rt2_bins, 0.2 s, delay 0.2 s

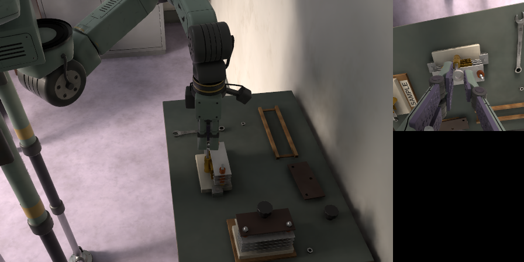R 514 -216 897, 1 0 -100, 41 91 0, 15. Base. Camera 259 -808 1528, 26 68 -69, 93 -36 -1

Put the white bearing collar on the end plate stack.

0 128 128 128 128 128 128 230 128 128 128
